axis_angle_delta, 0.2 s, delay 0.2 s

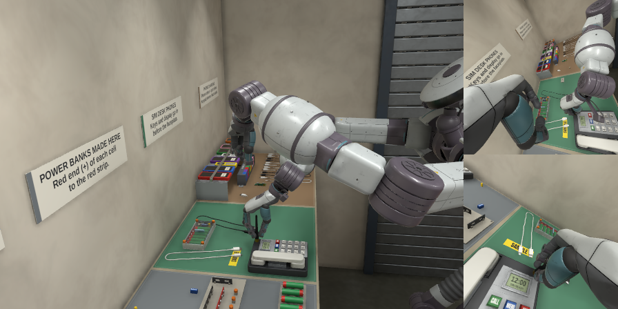R 779 126 69, -1 1 -100, 99 -11 -1, 5, tips 22 45 153, 34 70 155, 9 71 155. L 799 248 383, 0 0 -100, -50 87 0, 10, tips 24 -37 133, 26 -80 136, 9 -55 93. Base. Camera 599 1330 773, 20 -93 -31, -98 -20 -4

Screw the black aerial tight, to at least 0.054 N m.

right position: -0.1 0.0 0.0; rotation: -0.04 -0.01 -1.00 23.5; gripper: 0.0; thumb: 0.0 0.9 -0.3; index: -0.2 -0.6 -0.2; middle: 0.0 -0.5 -0.2
left position: 0.0 0.0 0.0; thumb: 0.0 0.0 0.0; index: 0.0 0.0 0.0; middle: 0.0 0.0 0.0
base: 0.0 0.0 0.0
